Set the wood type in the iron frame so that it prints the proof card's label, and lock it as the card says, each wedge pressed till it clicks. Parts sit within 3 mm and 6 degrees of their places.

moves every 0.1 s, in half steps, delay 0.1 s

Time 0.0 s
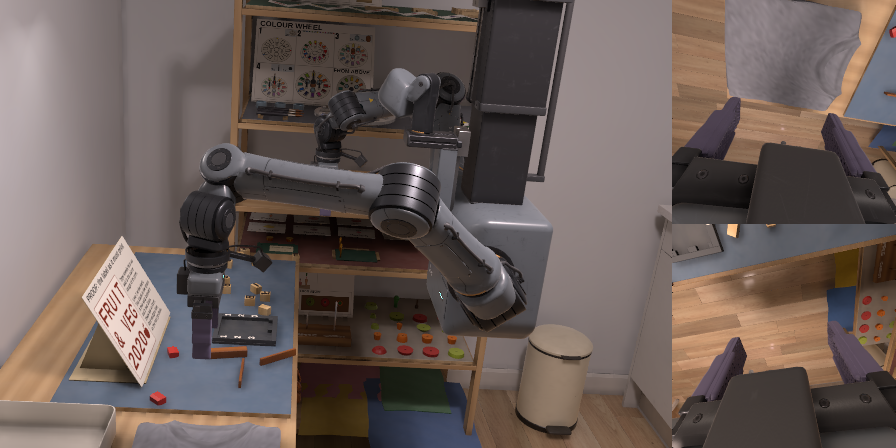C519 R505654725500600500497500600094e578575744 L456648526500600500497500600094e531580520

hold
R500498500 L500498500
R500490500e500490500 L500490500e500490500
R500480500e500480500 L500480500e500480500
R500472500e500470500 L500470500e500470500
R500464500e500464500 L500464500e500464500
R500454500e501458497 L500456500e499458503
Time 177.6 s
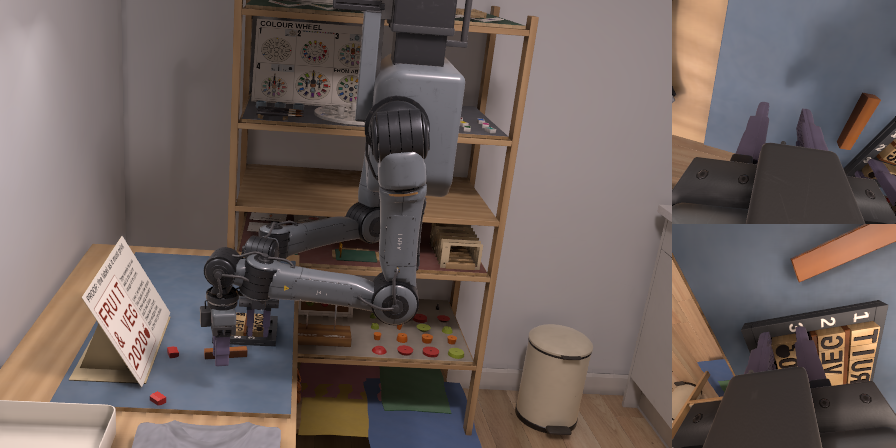C519 R468717663500600500400500497027e534659721 L452707612500600500476500597034e542660607

hold
hold
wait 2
R500488500
R499474503
R498470510500502500500
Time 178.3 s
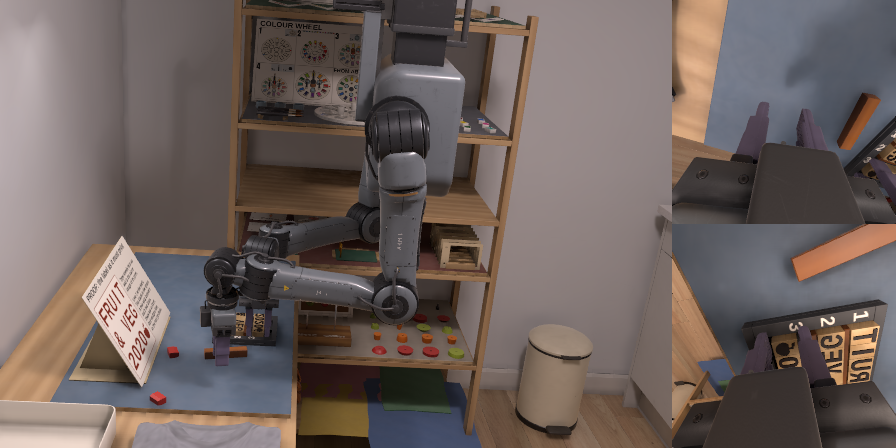C519 R468716663500600500400500497033e534659720 L452707612500600500476500597034e542660607

R495472522500506500500 L501500502
R490472546500512500500 L499498513
R482472567500518500500e527498488 L499496531
R477478589500524500500e526498490 L498498563
R473486606502528499500e523500496 L496504589
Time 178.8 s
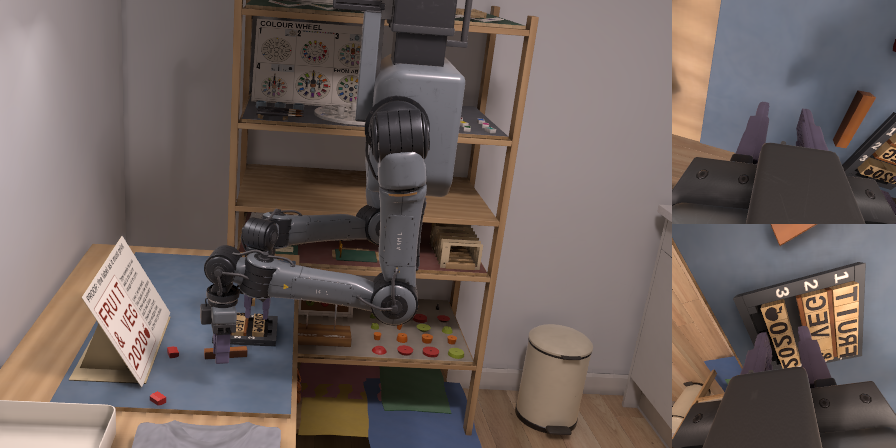C519 R466708673500600499400500506033e540659717 L452706615500600500476500597034e542660606

R473492615502528499500e514500502 L498512606
R473496615502530499500e508500503 L497514605
R472500613501530502500e497500503 L498516578
R470502614501530502500e489500505 L498514549
R472502613502530499500 L500508524
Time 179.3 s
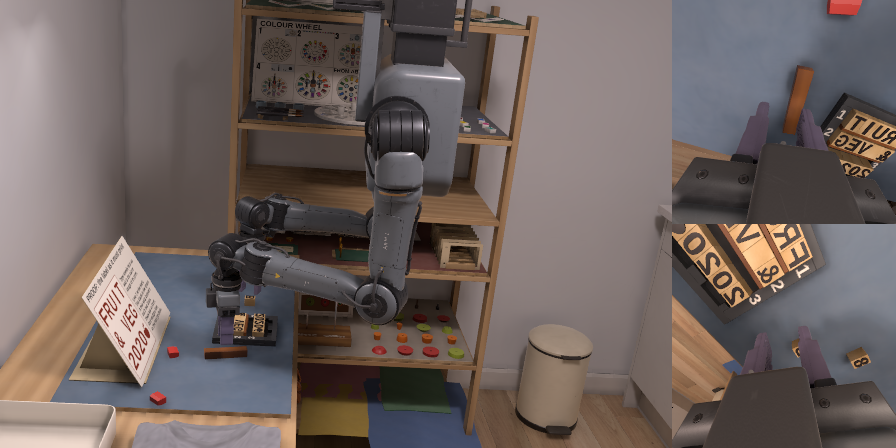C519 R458706704500600499406500533033e544659716 L451709640500600499476501597034e535660606

R473504611502528499500
R474504597501526502500
R478504582501522502500
R485506559502516499500
R490506535502510499500
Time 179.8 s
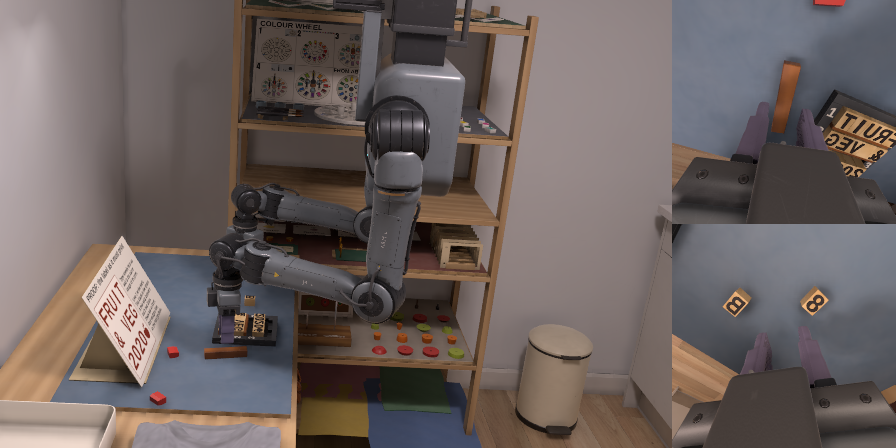C519 R452707732500600499417500556033e537659718 L451711644500600500476500597034e534660607

R496504515
hold
R500500500
hold
L500504500
L500520500
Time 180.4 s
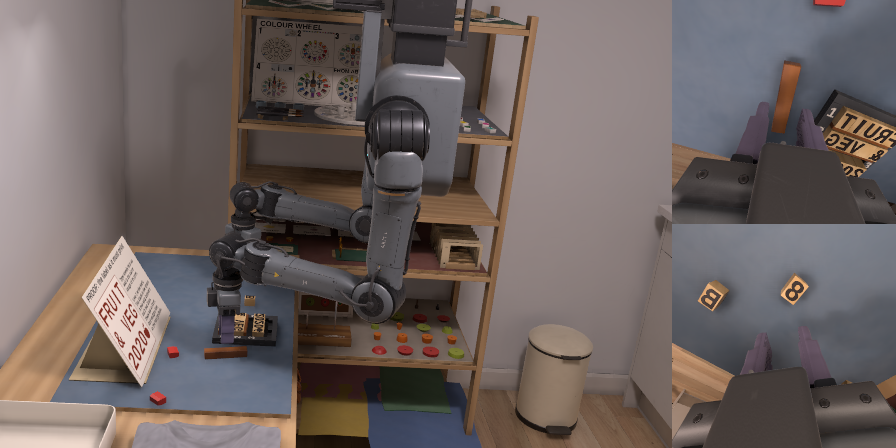C519 R450708737500600500420500560033e536659720 L451710643500600500476500597034e534660607

L502534499
L502534499
L500524500
L500516500
L500510500
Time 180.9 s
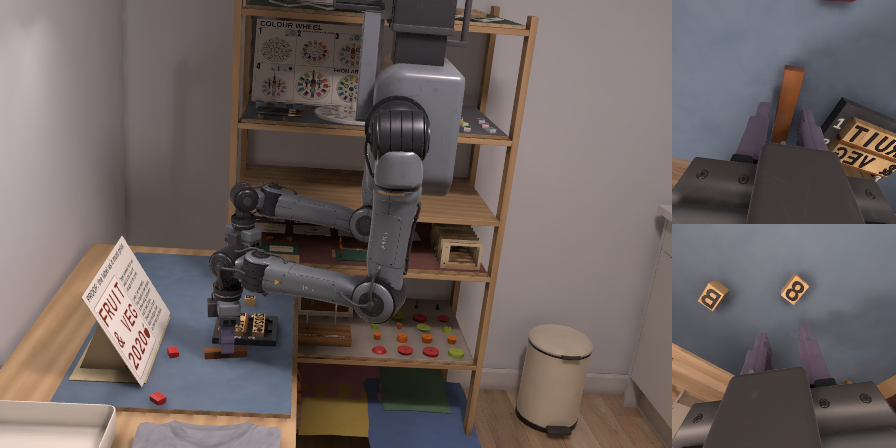C519 R450708737500600500420500560033e536659720 L452718643500600500476500597034e534660607

L500506500
hold
hold
L500500500498500501477
hold
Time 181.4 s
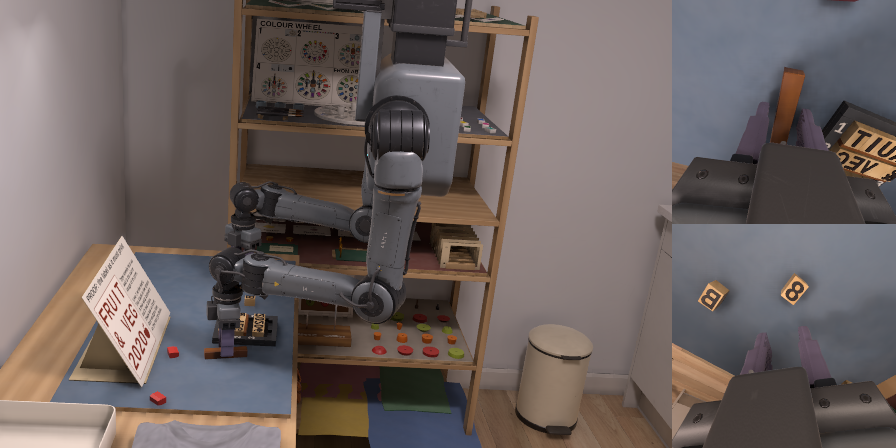C519 R450708737500600500420500560033e536659720 L451719643500600500476500597034e534660607

L500500500500500500500
hold
hold
hold
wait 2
L500484500
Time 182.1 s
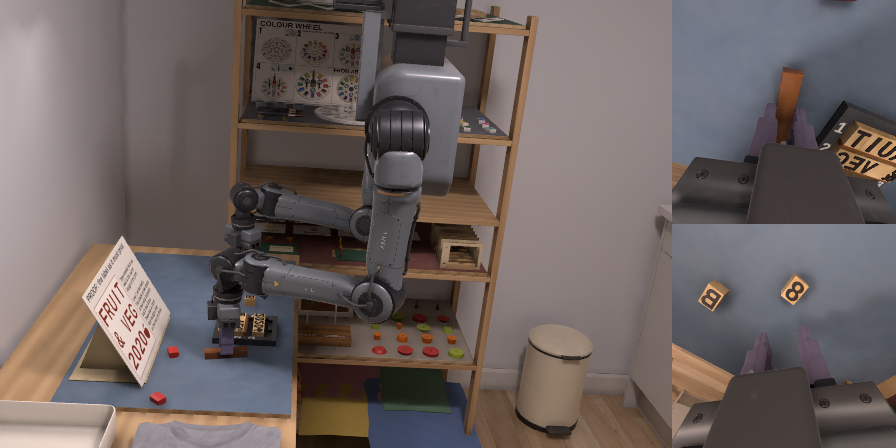C519 R450708737500600500420500560033e536659720 L451719643500600499476501597019e534660606

L501470502
L504470505500494500500
L509474511500486500500
L517476523500472500500
L527480536500456500500
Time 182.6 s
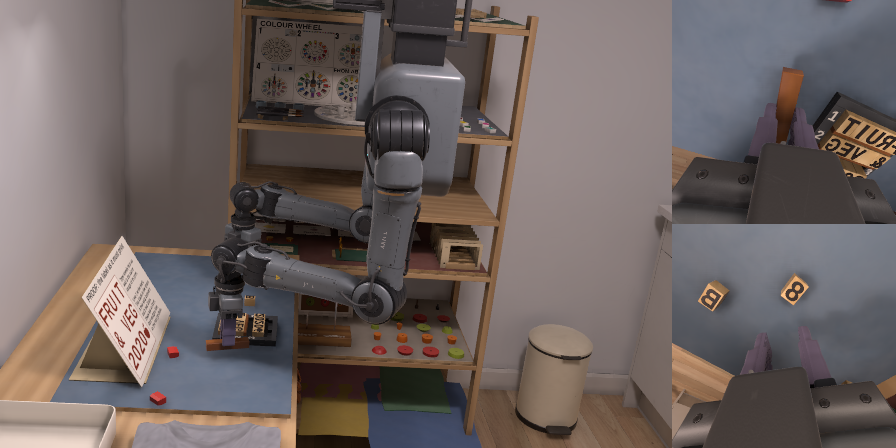C519 R450708737500600500420500560033e536659720 L452713645500600500471500596019e534660606

L535484548500442500500
L540488554500432500500
L544494559502428499500
L544500559502428499500
L544502559500428500500
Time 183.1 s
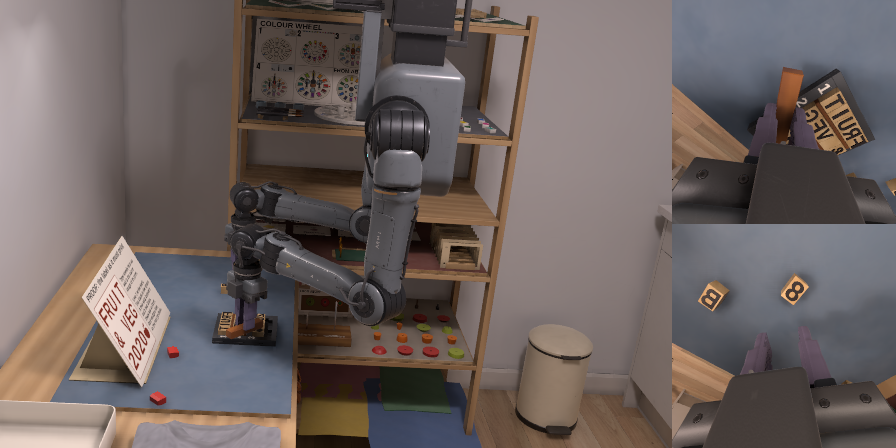C519 R450708737500600500420500560033e536659720 L461709656500600499429500570019e533660603

L542502558500428500500
L536504552500436500500
L532506542500448500500
L522508530500464500500
L514506520503478501500
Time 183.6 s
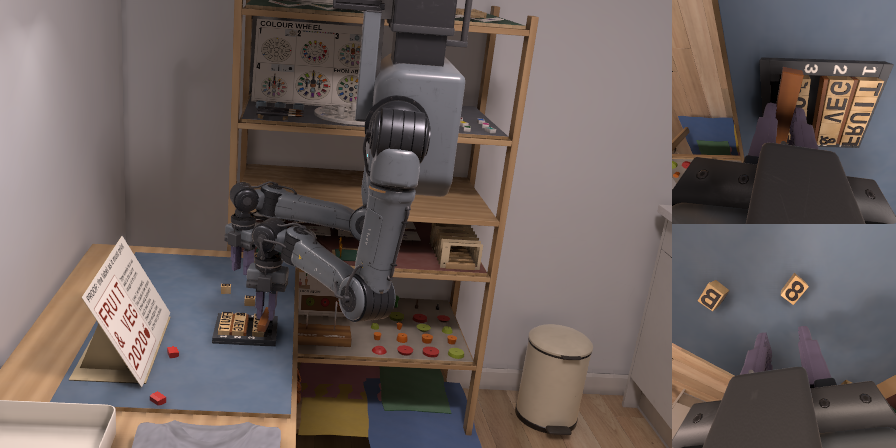C519 R450708737500600500420500560033e536659720 L473710673500600499400500508019e527659604

L507504510503488501500
L503500501500496500500
hold
hold
L500510500
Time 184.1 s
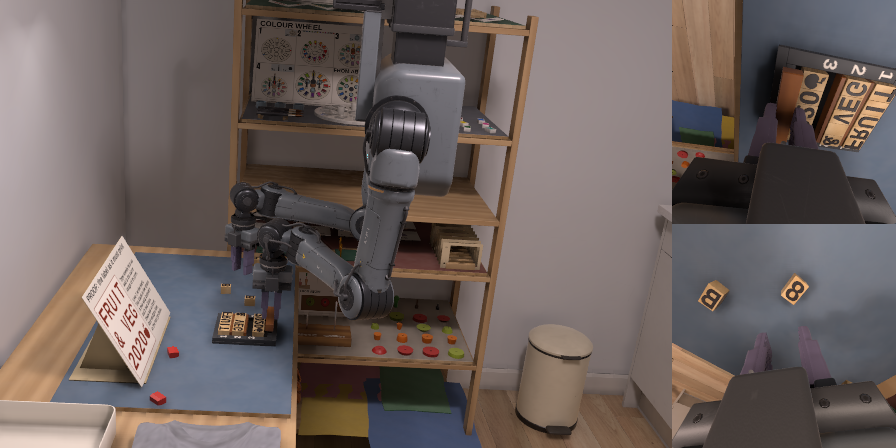C519 R450708737500600500420500560033e536659720 L475711675500600500400500497019e527659605

L500520500
L498516501
L496508500
L491504500
L487502499
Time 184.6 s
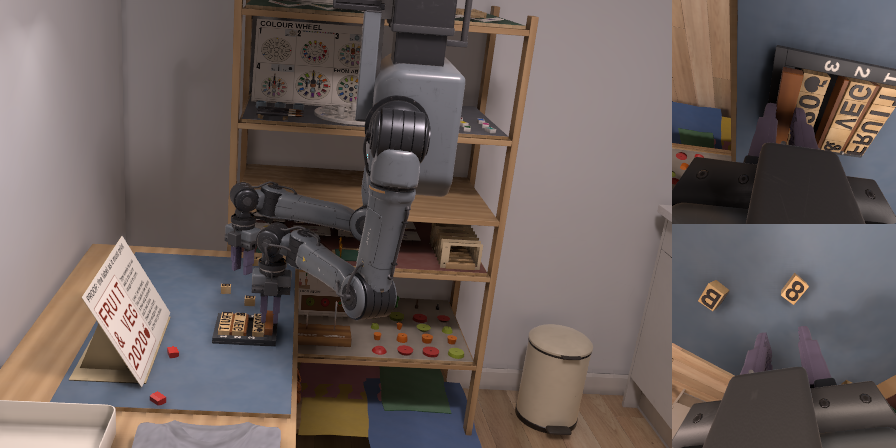C519 R450708737500600500420500560033e536659720 L475714675500600500400500497019e529660606

L482500499
L482500499
L487500499
L493498499
L497500499
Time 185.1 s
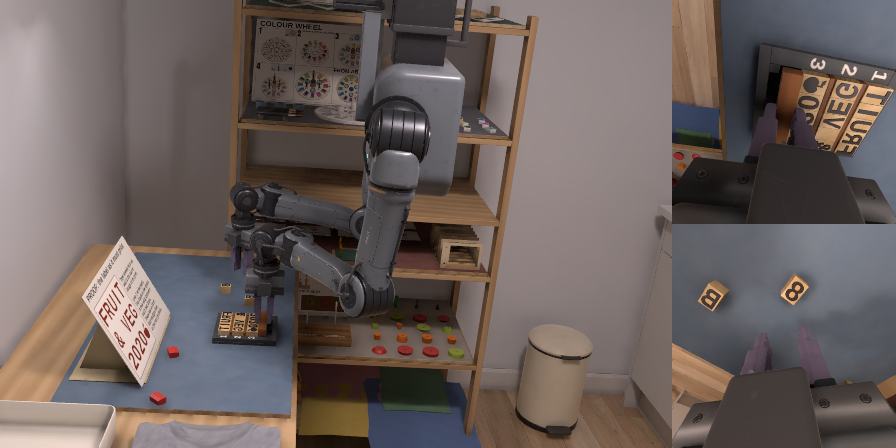C519 R450708737500600500420500560033e536659720 L470714675500600500400500498019e528659609

L500500500
L500502500
L502504499
hold
hold
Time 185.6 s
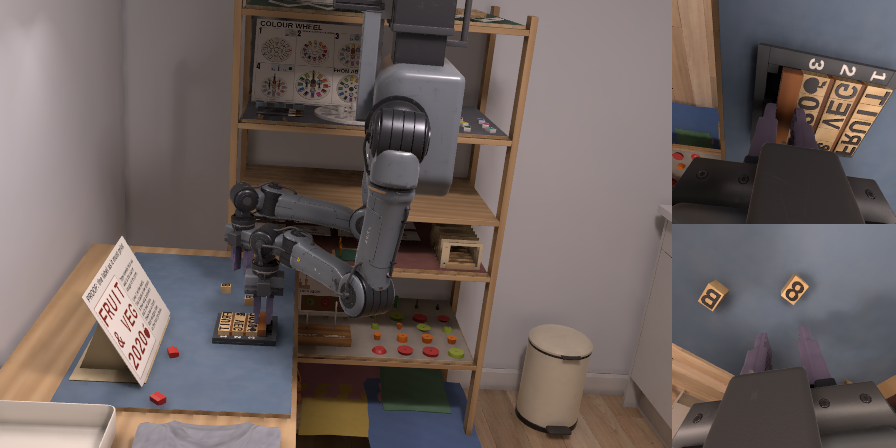C519 R450708737500600500420500560033e536659720 L470715675500600500400500498019e528659609

hold
L500500500500500500510
L500500500500500500508
hold
hold
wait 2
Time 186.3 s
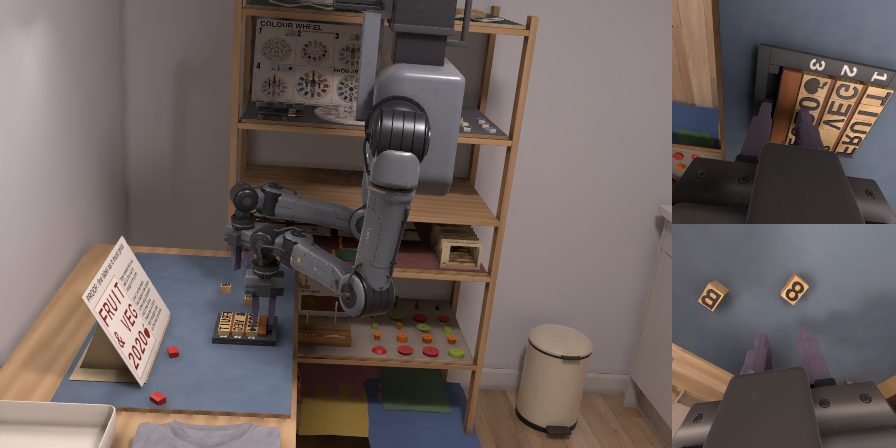C519 R450708737500600500420500560033e536659720 L471715675500600500400500498029e528659609

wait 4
R500496500 L500496500
R500486500e499486498 L500486500e503488501
R500472500e500470500 L500472500e505472502
R498460501e500460500 L498460501e503460501
R500452500e500458496 L500452500e497458499
